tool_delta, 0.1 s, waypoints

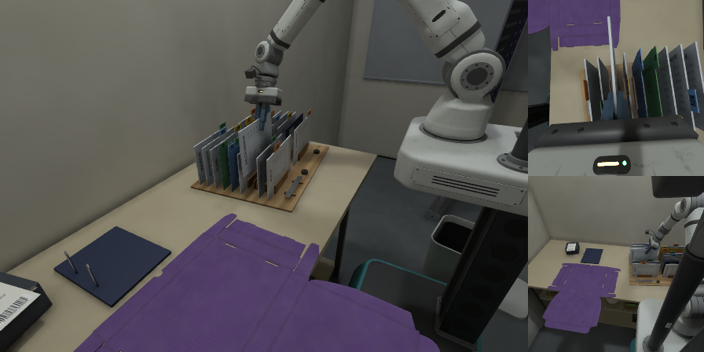R -24 320 855, -16 91 -39, -89 4 45, 3. Base. Camera 535, -1 51 86, 100 3 0

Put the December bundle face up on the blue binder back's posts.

R578519506506502523497 B501500500
